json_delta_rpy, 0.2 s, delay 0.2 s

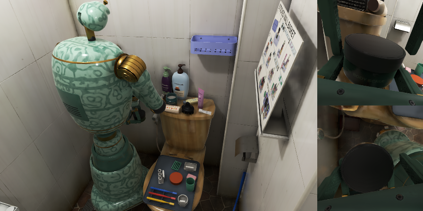R 274 -41 267, -3 -22 -98, -80 -58 15, 105. L 279 -41 234, 46 -89 0, -89 -46 -1, 82. Base. Camera -608 -885 1228, 64 49 -60, 56 -83 -7

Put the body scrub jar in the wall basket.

{"right": {"position": {"x": 0.6, "y": -0.3, "z": 0.0}, "rotation": {"roll": 0.6, "pitch": 5.3, "yaw": 18.6}}, "left": {"grip": 0.65}}
